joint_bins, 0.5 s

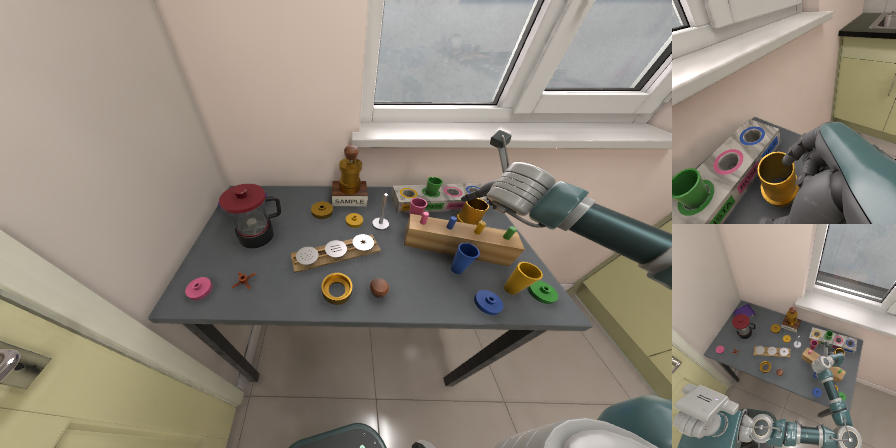R joints 86 92 -86 115 -142 74 -46, 515 -501 155, 66 2 -75, 3 -100 0, 39, tips 15 10 125, 14 84 126, 7 44 74, -10 41 66, -22 39 60. Torso joints 613. Base. Head -13 44. Camera 132 -24 518, 70 -16 -70, -22 -97 0

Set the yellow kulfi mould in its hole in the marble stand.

115 192 129 187 124 137 150 105 128 128 128 128 128 128 128 128 128 128 128 128 128 128 128 128 128 128 128 128 128
